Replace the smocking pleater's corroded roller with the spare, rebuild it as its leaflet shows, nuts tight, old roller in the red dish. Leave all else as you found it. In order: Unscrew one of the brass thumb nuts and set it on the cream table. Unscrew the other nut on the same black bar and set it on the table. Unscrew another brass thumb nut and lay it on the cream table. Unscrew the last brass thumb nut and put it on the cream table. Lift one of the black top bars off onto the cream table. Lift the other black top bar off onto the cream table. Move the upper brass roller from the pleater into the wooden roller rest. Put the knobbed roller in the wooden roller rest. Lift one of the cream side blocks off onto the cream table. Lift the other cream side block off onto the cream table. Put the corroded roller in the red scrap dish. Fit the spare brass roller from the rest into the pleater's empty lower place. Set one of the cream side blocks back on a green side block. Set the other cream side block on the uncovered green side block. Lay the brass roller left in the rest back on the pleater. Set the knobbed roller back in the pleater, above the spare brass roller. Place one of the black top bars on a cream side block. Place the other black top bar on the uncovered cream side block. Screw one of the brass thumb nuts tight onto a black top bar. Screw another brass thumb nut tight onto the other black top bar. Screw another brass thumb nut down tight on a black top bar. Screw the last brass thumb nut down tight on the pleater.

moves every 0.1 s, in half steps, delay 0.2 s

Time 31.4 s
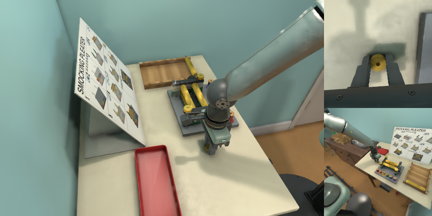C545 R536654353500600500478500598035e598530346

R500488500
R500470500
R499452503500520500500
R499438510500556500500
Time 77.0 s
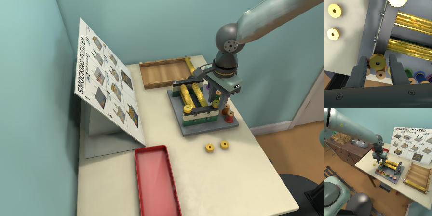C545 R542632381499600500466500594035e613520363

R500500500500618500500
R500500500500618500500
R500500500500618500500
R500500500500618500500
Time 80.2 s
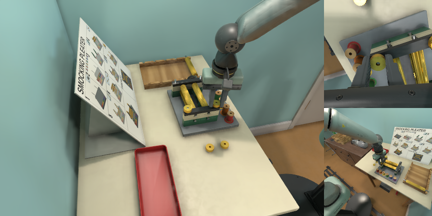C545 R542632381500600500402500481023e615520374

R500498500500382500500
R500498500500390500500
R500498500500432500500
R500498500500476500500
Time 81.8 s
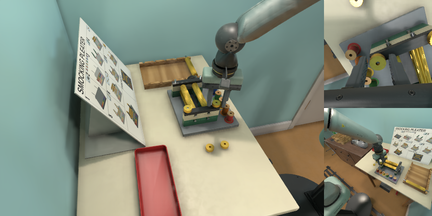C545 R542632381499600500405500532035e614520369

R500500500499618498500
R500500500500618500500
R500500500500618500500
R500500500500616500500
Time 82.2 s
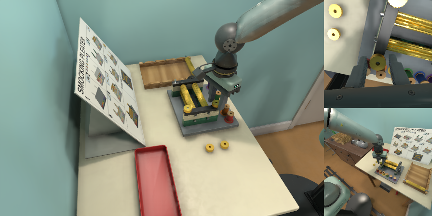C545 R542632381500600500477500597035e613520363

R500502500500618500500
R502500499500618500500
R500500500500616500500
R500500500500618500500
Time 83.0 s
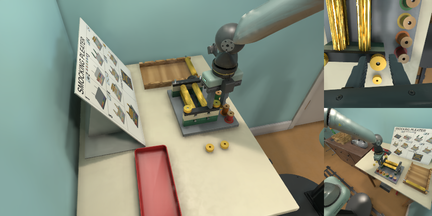C545 R542632381500600500599500512035e610521351

R500500500500618500500
R500500500500602500465
R500500500500518500500
R500500500500428500500
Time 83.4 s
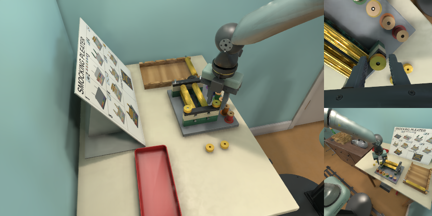C545 R542632381500600500572500431035e608523345

R501500502500388500500
R500500500500382500500
R500500500500382500500
R500500500500382500500
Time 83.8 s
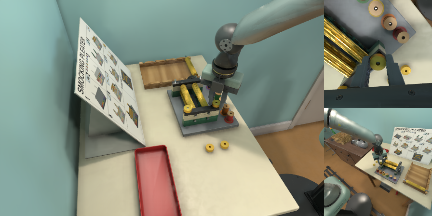C545 R542632381500600500597500474025e610521350

R500500500500382500500
R500500500500382500500
R500500500500382500500
R500500500500382500500
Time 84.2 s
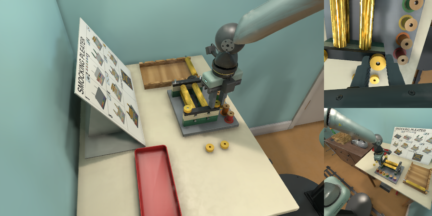C545 R542632381500600500573500568025e611520357

R500500500500382500500
R500500500500382500500
R500500500500382500500
R500500500500382500500
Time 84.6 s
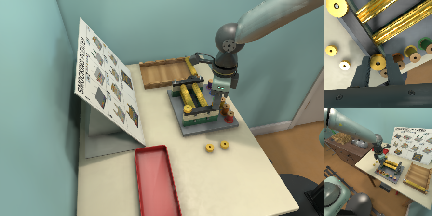C545 R542632381500600500504500600025e613520362

R500500500500382500500
R500500500500382500500
R500500500500382500500
R500500500500382500500
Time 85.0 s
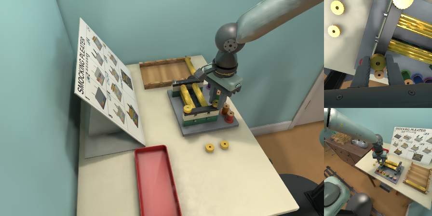C545 R542632381500600500417500556025e614520368

R500498500500384500500
R500498500500382500500
R500498500500382500500
R500498500500382500500
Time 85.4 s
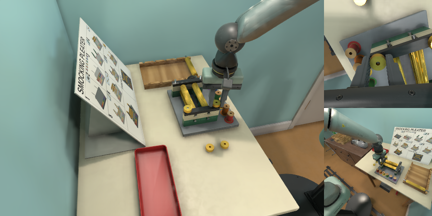C545 R542632381500600500404500470025e615520374

R500498500500382500500
R500498500500390500500
R500498500500432500500
hold
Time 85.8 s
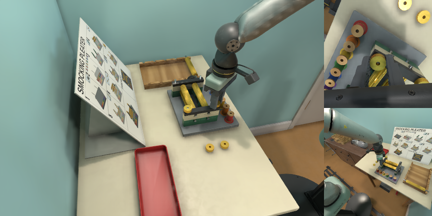C545 R542632381500600500461500408025e616521380

hold
R500498500500500500500
hold
R500498500500508500510
R500500500500550500500
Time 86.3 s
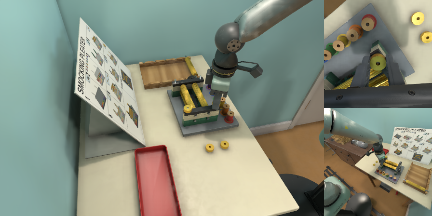C545 R542632381500600500471500404025e616521381

R500500500500594500500
R500502500500614500500
R500500500500618500500
R500500500500618500500
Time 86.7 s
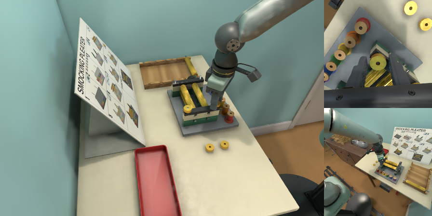C545 R542632381500600500423500437035e616521376

R500500500500618500500
R503500501500618500500
R500500500500618500500
R500500500500618500500
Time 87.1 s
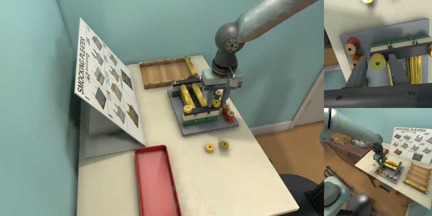C545 R542632381500600500402500521035e615520370

R500502500500618500500
R500500500500618500500
R500500500499616498500
R500500500499618498500
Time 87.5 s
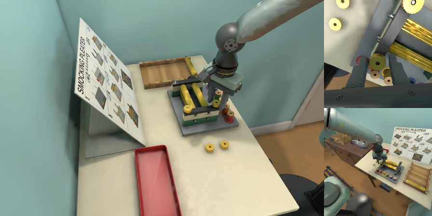C545 R542632381499600500446500584035e613520364

R500500500500618500500
R500500500500618500500
R500500500500618500500
R500500500500616500500
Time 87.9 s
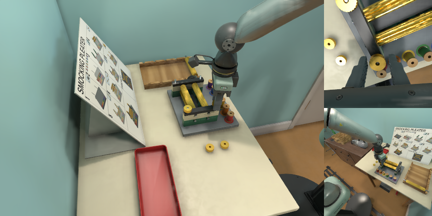C545 R542632381500600500532500595035e612520359

R502500499500616500500
R500500500500618500500
R500500500500618500500
R500500500500618500500
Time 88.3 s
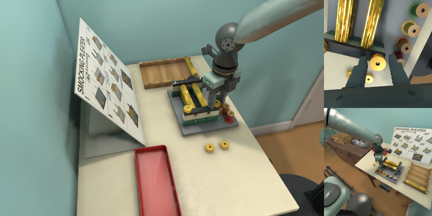C545 R542632381500600500594500534035e611521353

R500500500500618500500
R500500500500618500500
R500500500500602500465
R500500500500518500500
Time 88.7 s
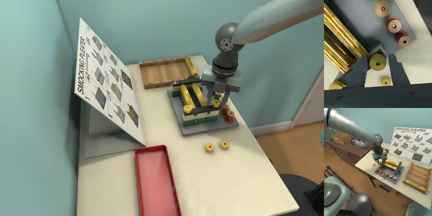C545 R542632381500600500579500438035e609522346

R500500500500428500500
R500500500500388500500
R500500500500382500500
R500500500500382500500
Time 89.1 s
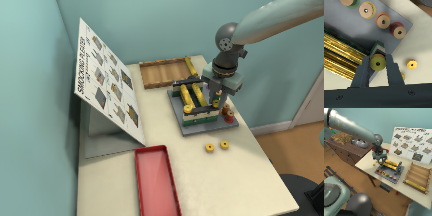C545 R542632381500600500588500453024e609522349

R500500500500382500500
R500498500500382500500
R500498500500382500500
R500498500500382500500
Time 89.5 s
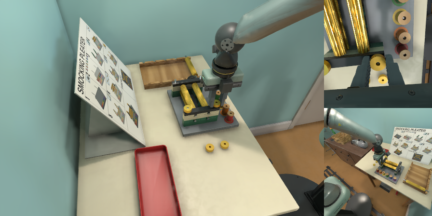C545 R542632381500600500587500550024e611520355

R500498500500382500500
R500498500500382500500
R500498500500382500500
R501498502500382500500
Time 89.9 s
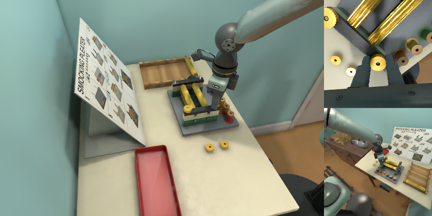C545 R542632381500600500515500599024e613520361

R501498502500382500500
R501496502500382500500
R501496502500382500500
R501496502500382500500
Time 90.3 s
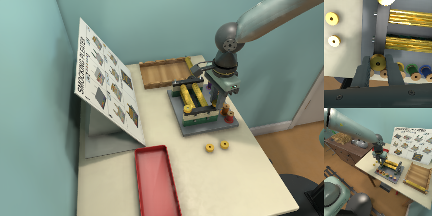C545 R542632381500600500441500580024e614520366

R501496502500384500500
R501496502500382500500
R501496502500382500500
R501496502500382500500
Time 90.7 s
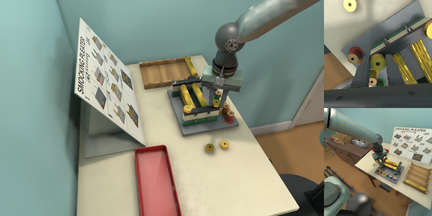C545 R542632381500600500400500504024e615520372

R499496503500382500500
R499494503500382500500
R500498500500392500500
R500500500500432500500
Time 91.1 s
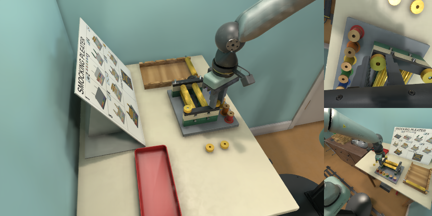C545 R542631381500600500444500417024e616521378

hold
hold
hold
hold
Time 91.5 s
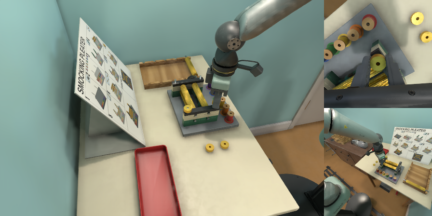C545 R542631381500600500471500404024e617521380

hold
R500502500
hold
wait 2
R500488500
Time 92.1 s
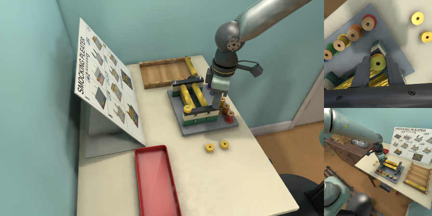C545 R542631381500600500471500404024e617521380

R499474498500504500500
R502466496500534500500
R507466491500566500500
R517474481500584500500
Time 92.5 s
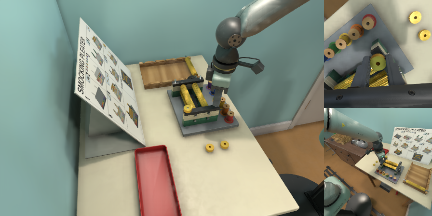C545 R542626380500600500454500411024e619520378

R524484470500592500500
R529494462500596500500
R532502460500596500500
R533510462500596500500
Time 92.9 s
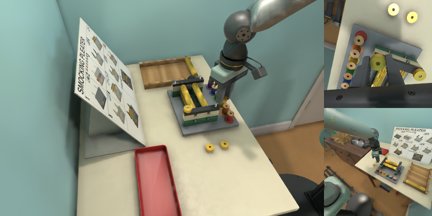C545 R547623374500600500411500454024e623515370

R530516464499596498500
R524526467499596498500
R522534471500596500500
R521540473500596500500
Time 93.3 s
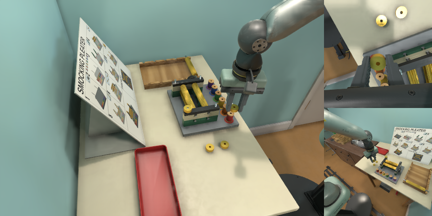C545 R553626367500600500403500525024e626514364

R521544476500596500500
R517548478500596500500
R517548478500592500500
R513556483500568500500
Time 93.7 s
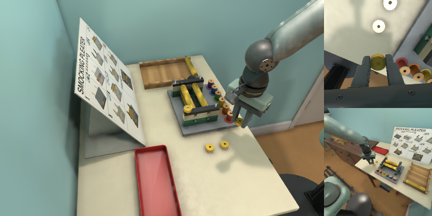C545 R558636361500600500445500583024e623514360

R507562489500540500500
R504556495499520498500
R502544499
R502532499
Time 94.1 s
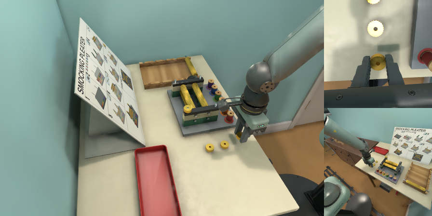C545 R560649358500600500478500597024e615518358

R500520500
R500510500
hold
hold
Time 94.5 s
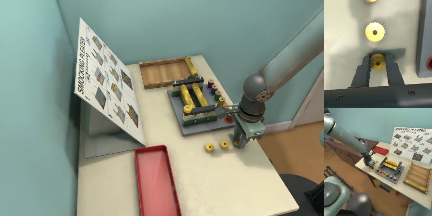C545 R560653358500600500478500598024e611520358

R500500500
hold
hold
hold
R500500500500500500511
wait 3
R500494500
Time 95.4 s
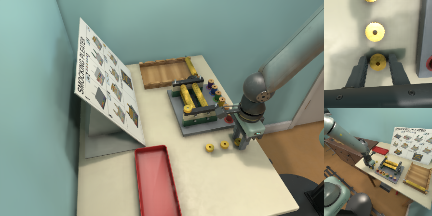C545 R560653358500600500478500598035e611520358

R500476500
R498460501501514502500
R493452504501550502500
R484448505500580500500
R473448509499594498500
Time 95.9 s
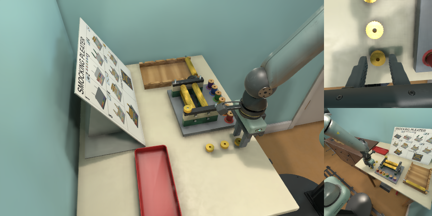C545 R559646359500600500495500600035e617517356

R464452514500598500500
R459452517500600500500
R459452517500600500500
R457458518500600500500
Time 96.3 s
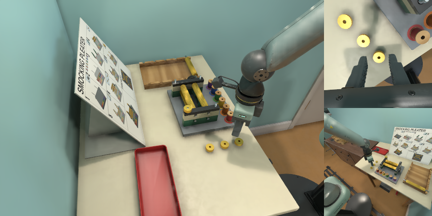C545 R552635361500600500563500577035e619516353

R457462518500600500500
R454468520500602500500
R451474520500602500500
R448482522500600500500
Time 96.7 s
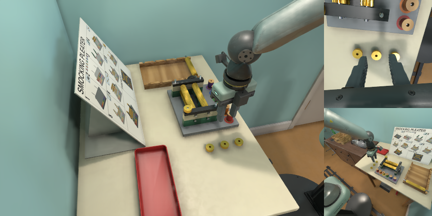C545 R544627365500600500598500521035e616518349

R446488523500600500500
R443492525500600500500
R443496525501600502500
R444500524501596502500
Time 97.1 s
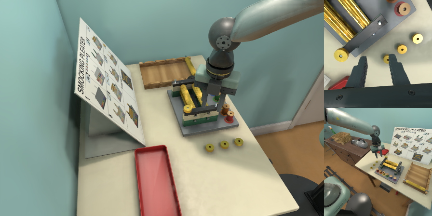C545 R531623371500600500579499439035e607523346

R450500518500584500500
R463500515500560500500
R478500511501536502500
R491500505501516502500
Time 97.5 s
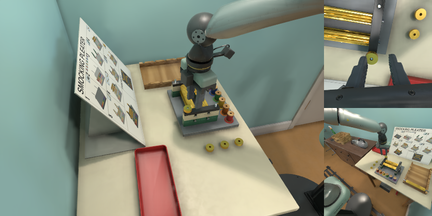C545 R520622375500600500530500404035e598531343

hold
R500500500500500500500
hold
R500506500
R500520500
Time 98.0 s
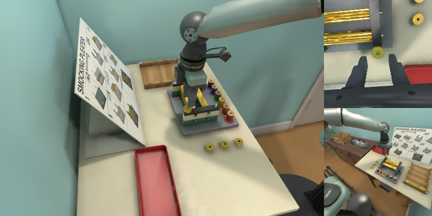C545 R519623376500600500522500403035e597532342

R500534500
R500540500
R500536500
R500528500
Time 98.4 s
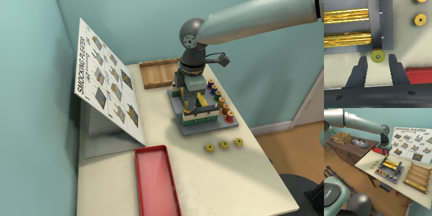C545 R519629376500600500522500403035e595534342

R500518500500500500496
hold
R500502500500500500469
hold
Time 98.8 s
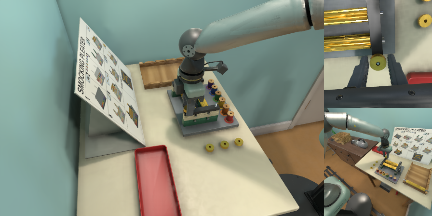C545 R519633376500600500523500403031e593535342

hold
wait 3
R500500500500450500500
R500500500500400500500
R500500500500384500500
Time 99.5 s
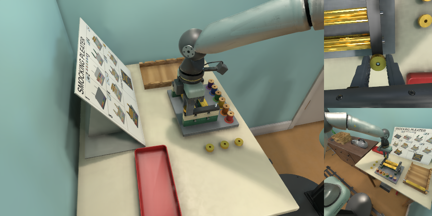C545 R519633376500600500537500407025e593535343

R500500500500384500500
R500500500500382500500
R500500500500382500500
R500500500500382500500
